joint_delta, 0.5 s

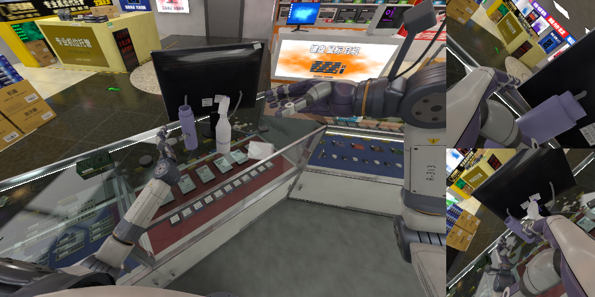R joints 53 28 -19 124 -105 81 -88, 466 -25 1383, -19 92 -34, 97 13 -19, 96, tips 15 -12 123, 21 106 124, 4 106 125, -13 107 122, -28 104 102. L joints 5 22 -10 106 -46 -44 152, 633 334 1110, 98 -21 -5, -21 -98 0, 96, tips 15 12 123, 21 -106 124, 4 -106 125, -13 -107 122, -28 -104 102. Torso joints 851. Head 12 45. Camera 130 17 1565, 69 15 -71, 21 -98 0

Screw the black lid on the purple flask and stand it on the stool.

R500500501498501500498500 L534470498446477521503498t500496501i500505501m500505500r500505500l500503502 E500500
